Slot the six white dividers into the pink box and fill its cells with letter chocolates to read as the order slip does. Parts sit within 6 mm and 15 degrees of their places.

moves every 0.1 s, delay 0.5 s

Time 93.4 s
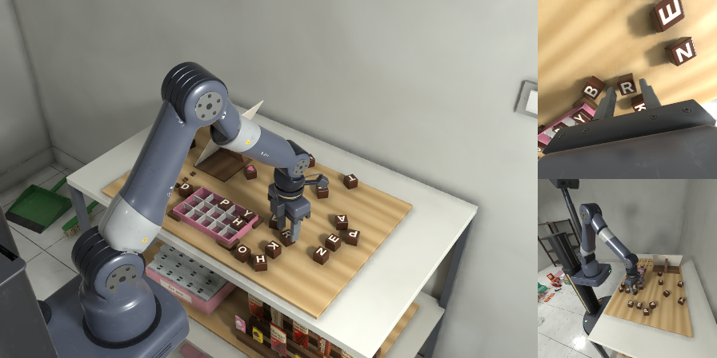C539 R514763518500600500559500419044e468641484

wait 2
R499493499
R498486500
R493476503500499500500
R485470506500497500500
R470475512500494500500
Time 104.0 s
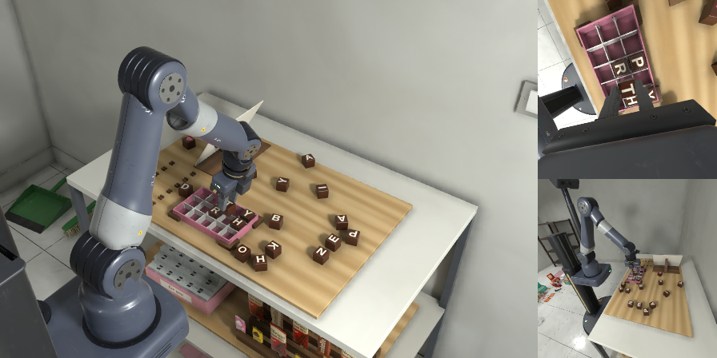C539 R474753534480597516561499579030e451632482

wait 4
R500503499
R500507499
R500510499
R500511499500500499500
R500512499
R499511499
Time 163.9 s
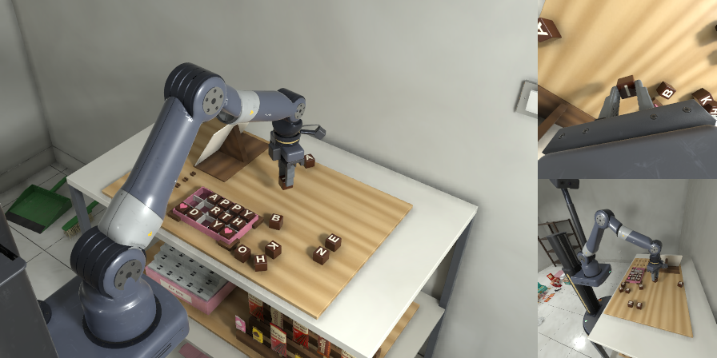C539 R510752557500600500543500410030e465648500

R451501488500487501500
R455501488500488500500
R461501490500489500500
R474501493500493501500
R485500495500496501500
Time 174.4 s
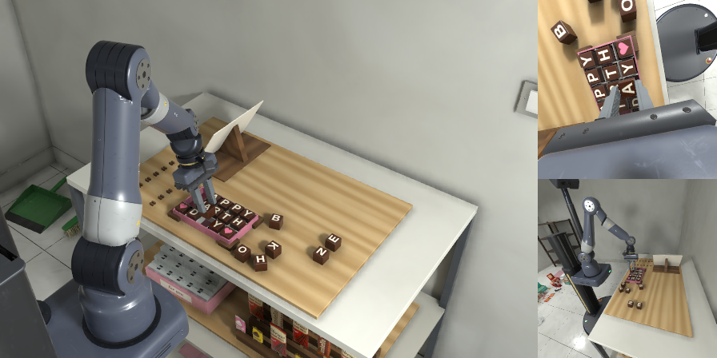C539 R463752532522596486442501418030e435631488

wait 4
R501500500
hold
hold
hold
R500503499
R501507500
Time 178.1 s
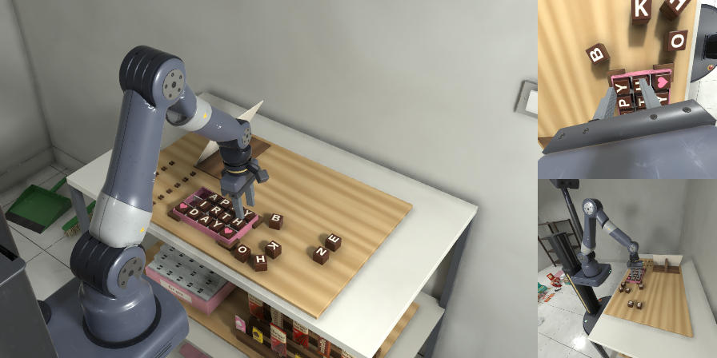C539 R490756533509599496456500410044e451635489

hold
hold
hold
hold
hold
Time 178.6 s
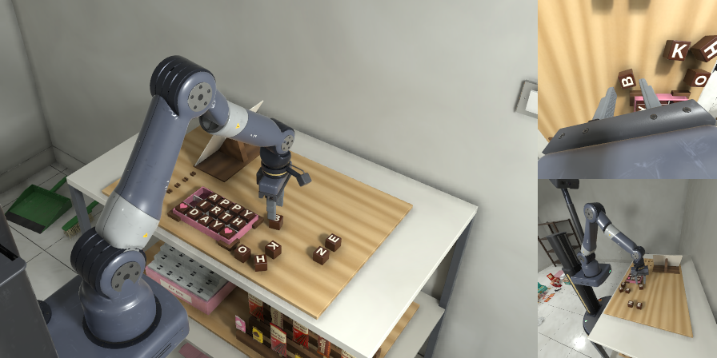C539 R507757533500600500467500406044e463641490

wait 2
R499502499
R499507498
R499512498
R499514498
R499512499
R499509499
hold
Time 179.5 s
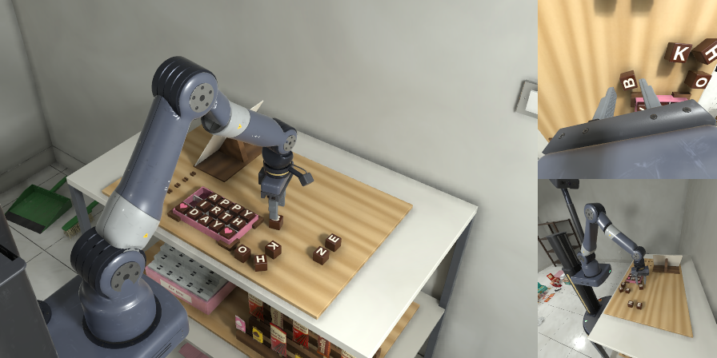C539 R507758533500600500467500406044e463641490

hold
R500499500501500500484
hold
R500500499
hold
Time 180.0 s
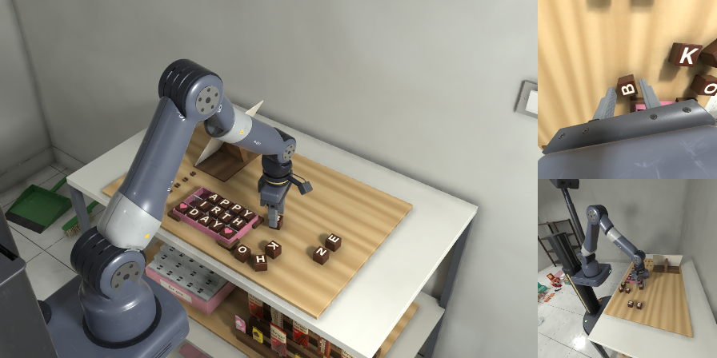C539 R507764533500600500467500406044e466643492

hold
hold
R500495499
R499488499
R494477501500501500500
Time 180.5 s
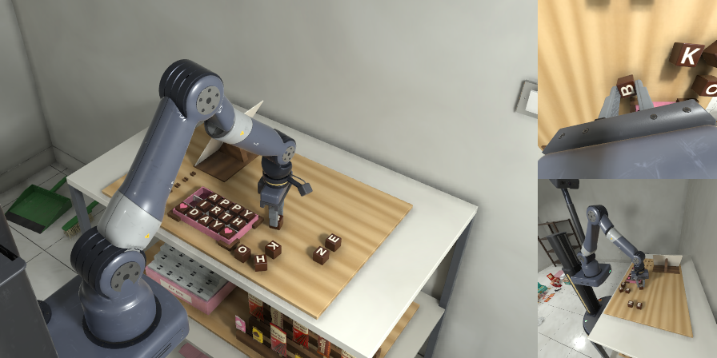C539 R507765533500600501467500406030e466644492

R487471504500502500500
R474475508500504500500
R462483511500506500500
R455492513500507500500
R452498515500507500500
R452502515500507501500
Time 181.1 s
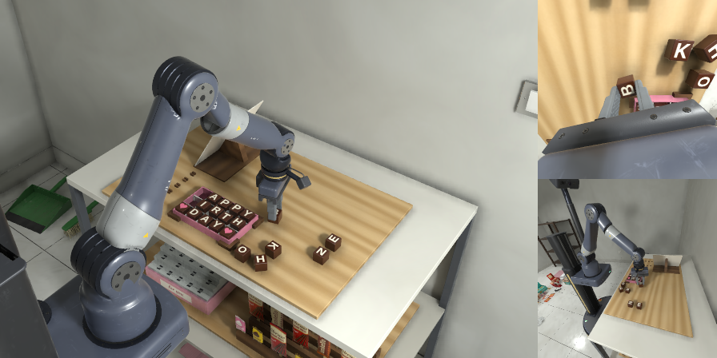C539 R505758534500600501466501406030e463641490

R452502515500507501500
R452502514500507501500
R452502515500507500500
R456502513500507500500
R464501511500506501500
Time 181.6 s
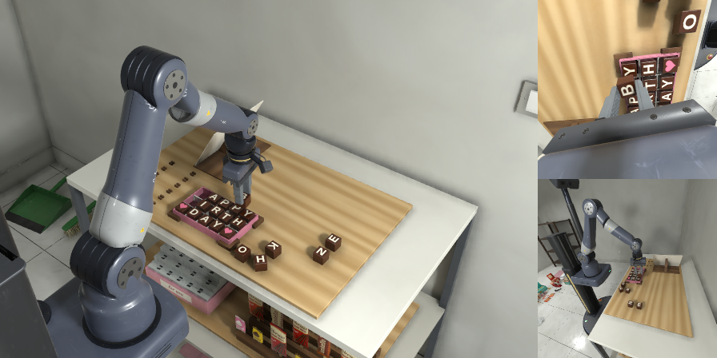C539 R483752541501600500455501411030e450635489

R475501508501504501500
R485501505
R493500501500501501500
hold
hold
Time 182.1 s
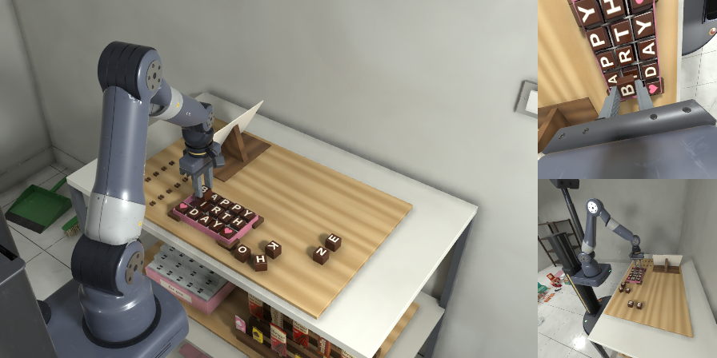C539 R458753548501600500444500417030e439634492

hold
hold
hold
hold
R500503500
R501507500501500500500
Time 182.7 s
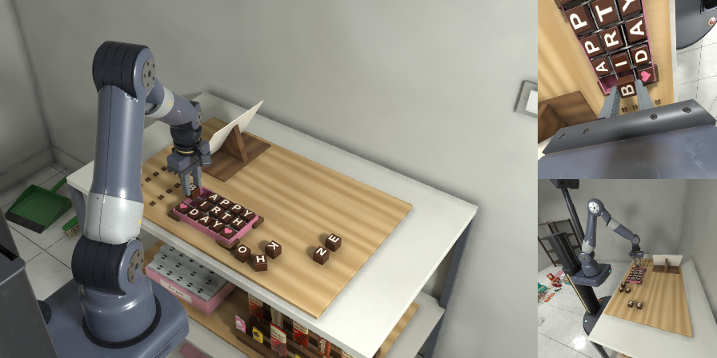C539 R452754550500600500441500419030e436634494

R501510500
R501510499
R501509498
R502508498
R502507499
R501506500
R501506501
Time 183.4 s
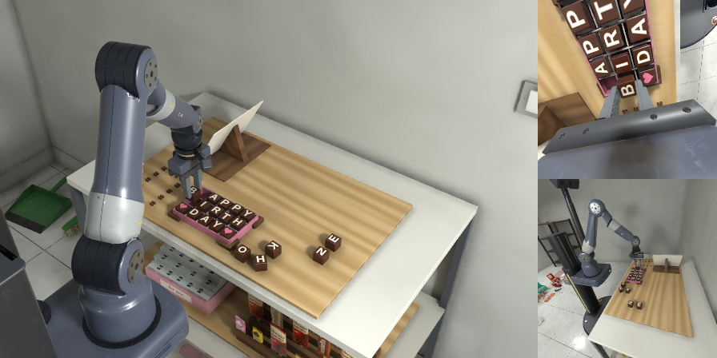C539 R452757551500600501441500419030e437635495

R500505500
R500504499
R500503499500500500504
R501502499
hold
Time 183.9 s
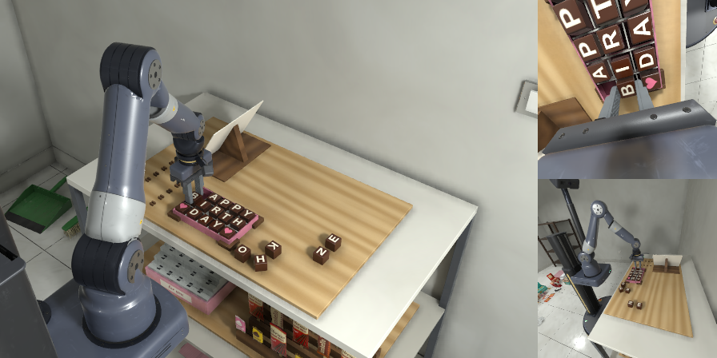C539 R452762551500600501441500419030e438637498

R500500499
hold
hold
hold
R500494499
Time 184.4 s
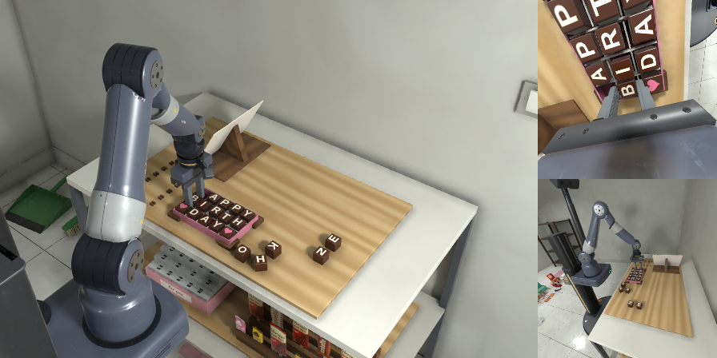C539 R453764551500600501441500419034e438638500

R501487498
R505482493500502500500
R511481486500506500510
R521485475500510500500
R528492466500514500500
R531498462500516500500
R533500461500516500500
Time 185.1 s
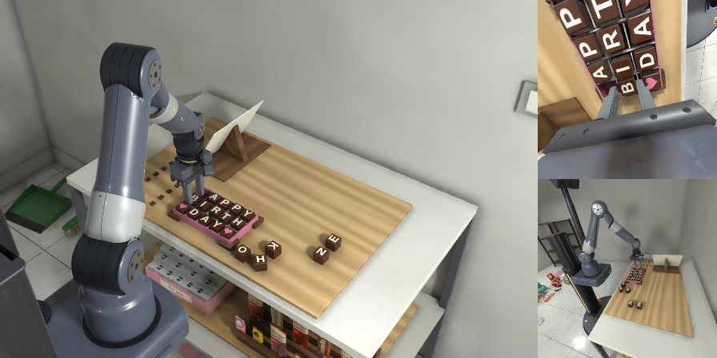C539 R453760551500600501441500419034e438637498

R533501461500516500500
R533501460500517499500
R533502460499517499500
R534502460499517500500
R534502460499517500500
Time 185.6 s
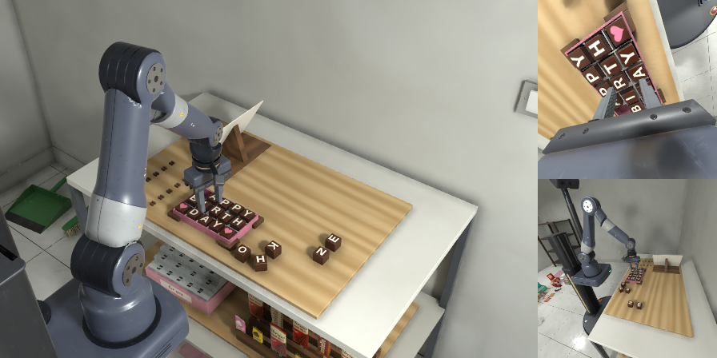C539 R466755535500600501424500435044e442632487

R532501461499516499500
R528501466500514499500
R525501470500512500500
R518501479499509500500
R511501488499505500500
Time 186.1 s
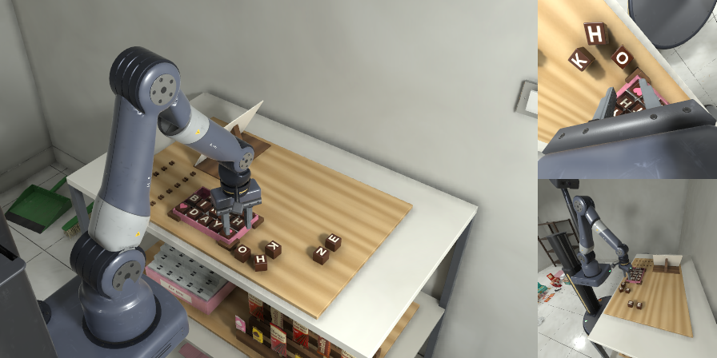C539 R485756513500600501407500462044e449630477

R504500494
R501499498500501499500
hold
hold
hold
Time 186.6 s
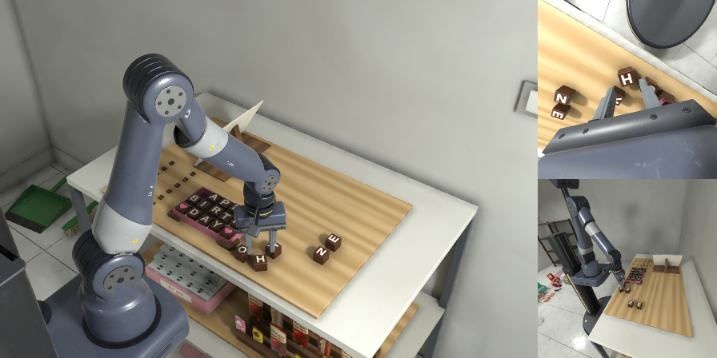C539 R497757498500600501401500484044e455630471

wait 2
R499503499
R498507499
R497512498
R497514498
R499512499
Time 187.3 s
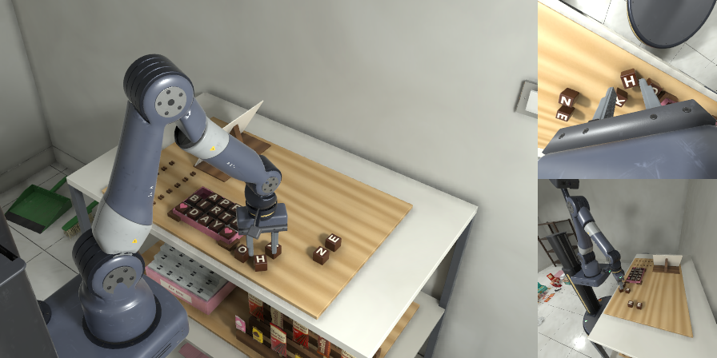C539 R498757498501600500401501485044e456630470

R500508500500500500484
R500505500
hold
R500500499
hold
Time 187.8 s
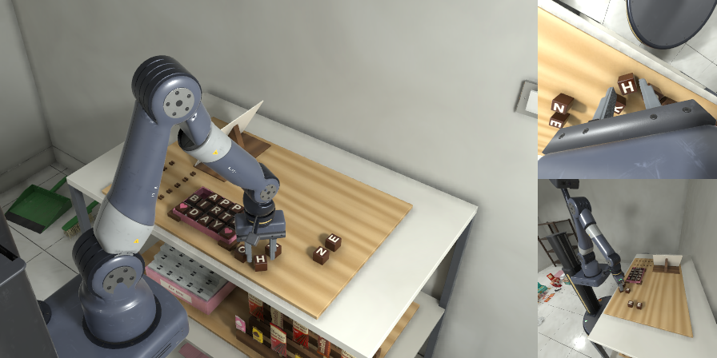C539 R497762497500600500401500485044e458632472

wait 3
R499493500
R499485501500499500500
R497475504500495500500
R493470509500488500500
R487475519500478500500
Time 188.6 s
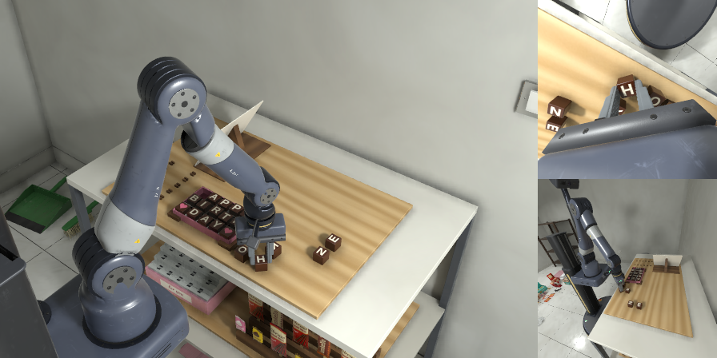C539 R497764497500600500401500485030e460633474

R482485528500469500500
R479494533500464500500
R478499533500463500500
R478501534500462500500
R478502534500462500500
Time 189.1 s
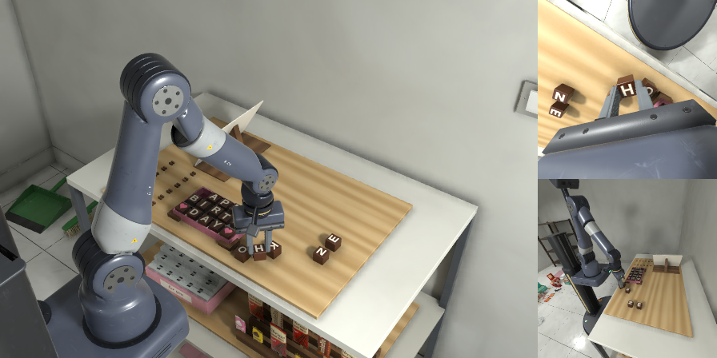C539 R496755499500600500403501477030e453629470

R478502534500462501500
R479501534500463501500
R478501533501463500500
R478501533501462500500
R478501534501462500500
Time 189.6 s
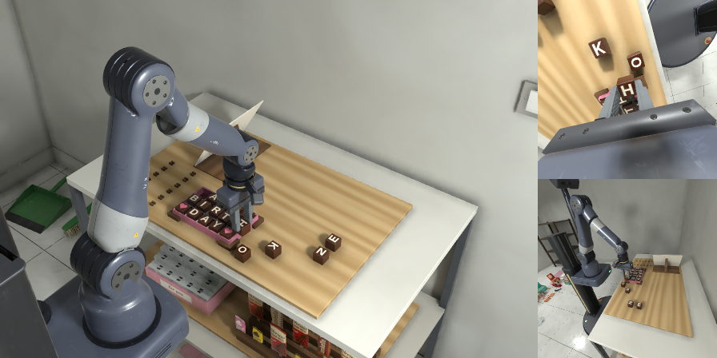C539 R485751516501600500437500422030e447628475

R479502534500463500500
R478501533500463500500
R479501532500463501500
R481501529501467501500
R484501525501471500500
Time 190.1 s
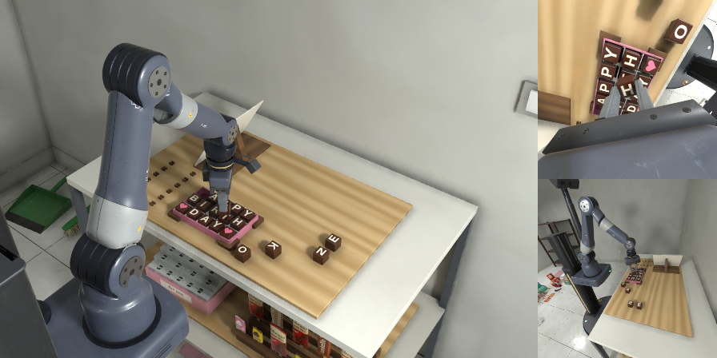C539 R472752535501600500504500400030e444631485

R488500518501479500500
R493500510500488500500
R498499503500495500500
hold
R500499499
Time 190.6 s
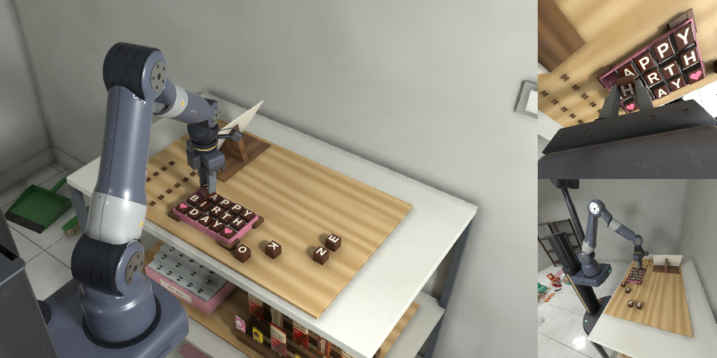C539 R461753553500600500566500425030e440636495

hold
hold
hold
hold
hold
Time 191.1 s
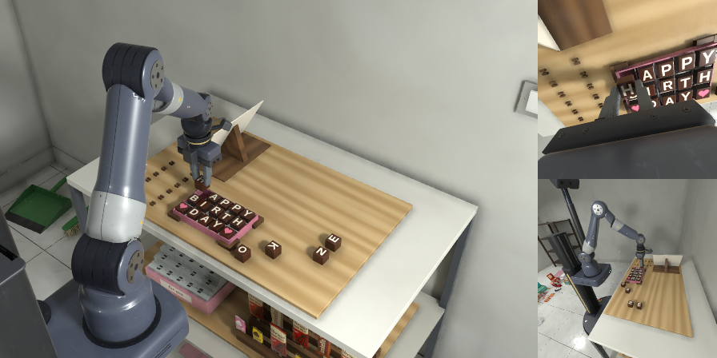C539 R457753558500600500581500441030e439637499

hold
R501503499
R502507499
R502510499
R501511499
R500510500
R500508500
R499507500
R499506501
R499505500
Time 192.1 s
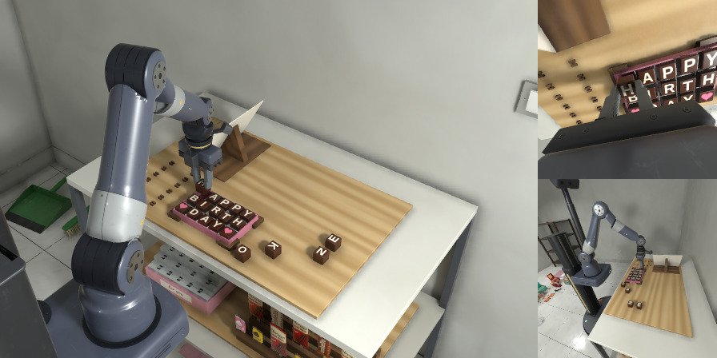C539 R458757558500600500581500441030e440638500

R500505499
R500504499
R500503499500500500504
R500502499
R500501499
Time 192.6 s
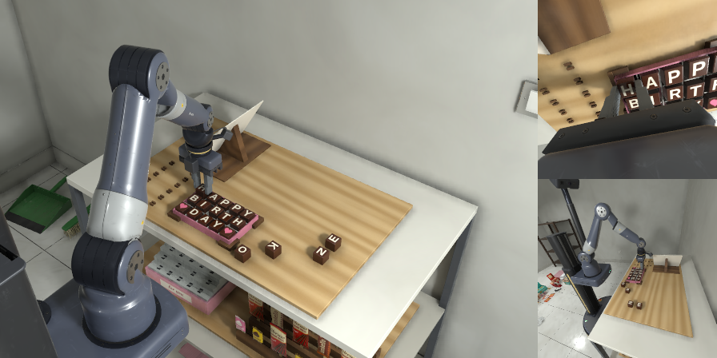C539 R457761559500600500581500441030e440641503

hold
hold
hold
hold
R500493499
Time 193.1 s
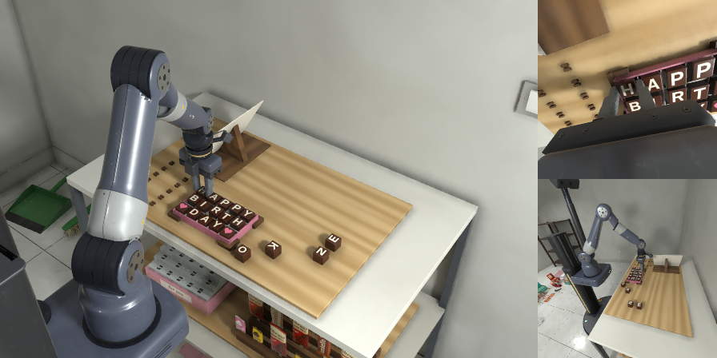C539 R457764559500600500581500441034e441642505

R500485499
R500473499
R500463499
R500457499
R499459499500500501540
R499468499500500500540
R499481499500500500540
R499492500500500500540
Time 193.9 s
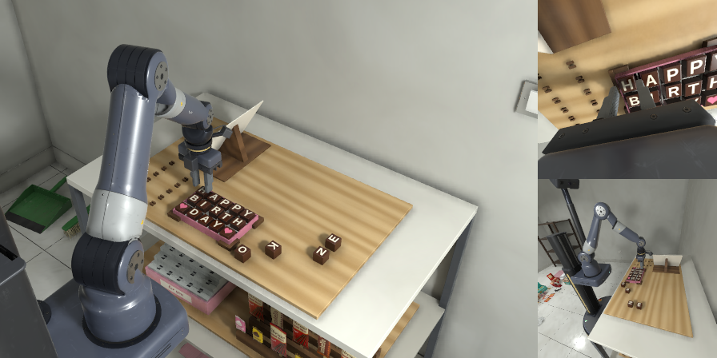C539 R457757559500600500581500441034e440639501

R500497500500500500540
R500499499500500500540
R500500499500500500539
hold
hold
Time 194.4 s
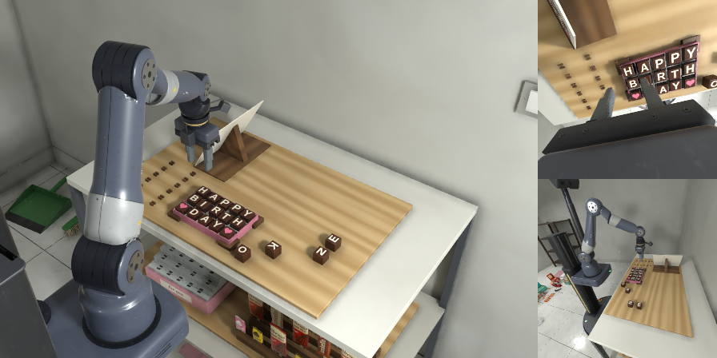C539 R457739559500600500581500441053e437633492

hold
hold
hold
hold
hold
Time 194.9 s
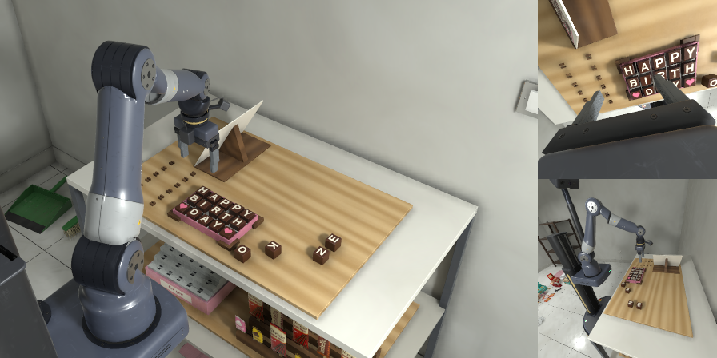C539 R457739559500600500581500441098e437633492

hold
hold
hold
hold
hold
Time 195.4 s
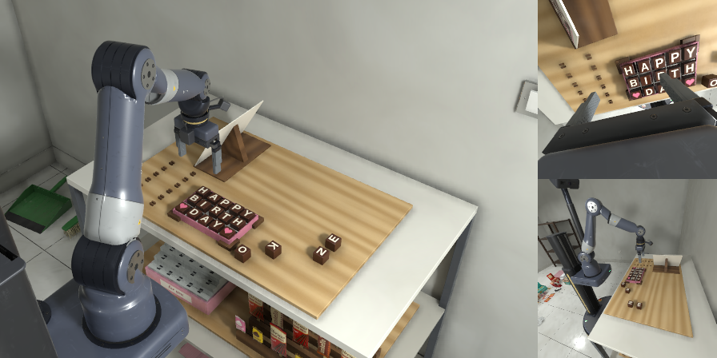C539 R457739559500600500581500441110e437633492

hold
hold
hold
hold
hold
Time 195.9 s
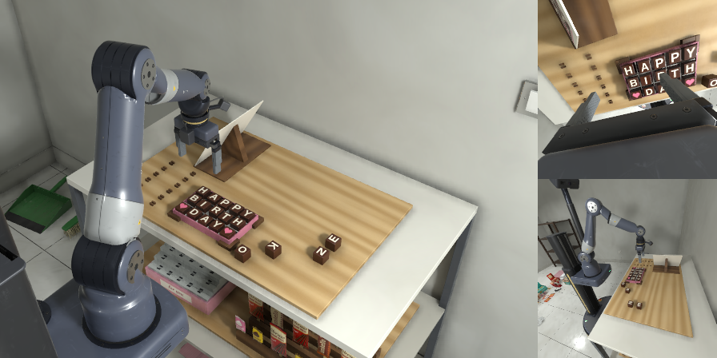C539 R457739559500600500581500441110e437633492

done
